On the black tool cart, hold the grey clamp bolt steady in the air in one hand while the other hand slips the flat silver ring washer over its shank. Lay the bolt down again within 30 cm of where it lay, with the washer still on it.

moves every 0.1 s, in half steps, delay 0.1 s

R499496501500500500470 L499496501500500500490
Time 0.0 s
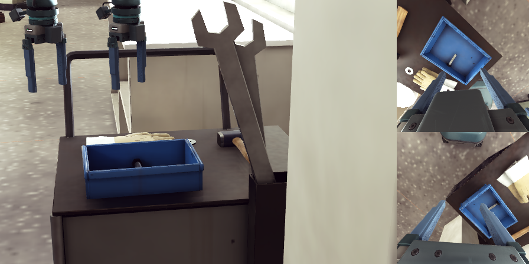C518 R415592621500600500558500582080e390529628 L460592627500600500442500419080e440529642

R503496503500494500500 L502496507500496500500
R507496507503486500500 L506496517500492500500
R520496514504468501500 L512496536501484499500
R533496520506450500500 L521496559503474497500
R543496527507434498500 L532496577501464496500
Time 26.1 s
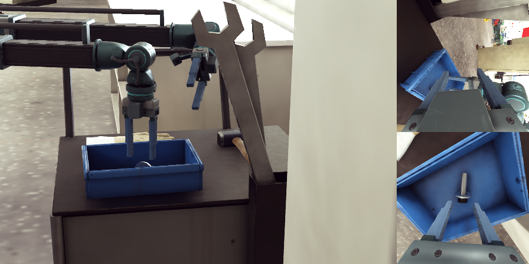C518 R467638631499600497594500467048e442574637 L497603646482545413484411458064e484574706

R499454499e501458499 L497460500e501458496
R499472499e500478497 Le501478496
R497490500e500494500
Re500502500 L499498499
hold
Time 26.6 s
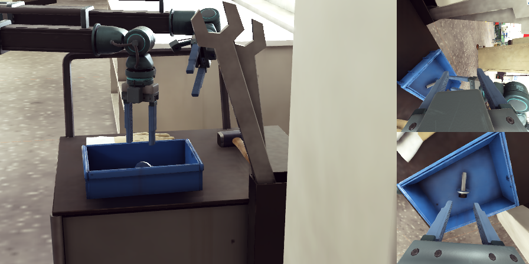C518 R467630631499600497594500467048e442567637 L497596647482546413483412456064e484567706

hold
hold
hold
hold
hold
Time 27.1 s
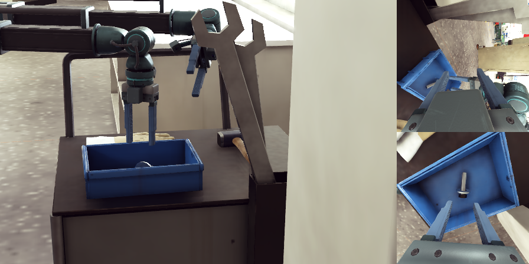C518 R467630631499600497594500467048e442567637 L497596646482546413483412456064e484567706

hold
hold
hold
hold
hold
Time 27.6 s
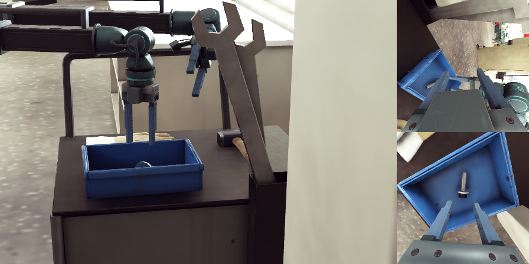C518 R467630631499600497594500467048e442567637 L497596646482546413483412456064e484567706

done
